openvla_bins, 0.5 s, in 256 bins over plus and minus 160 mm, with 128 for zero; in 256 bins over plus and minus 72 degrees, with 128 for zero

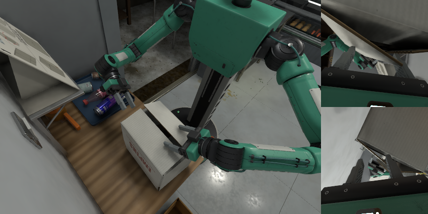R -136 -4 711, 50 86 -13, 46 -13 88, 50. L 54 109 641, -71 -15 69, -63 58 -52, 85. Base. Camera 1667, 9 -60 -79

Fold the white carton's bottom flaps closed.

37 136 196 139 118 182 133 133 141 136 135 122 134 203 128 128 128
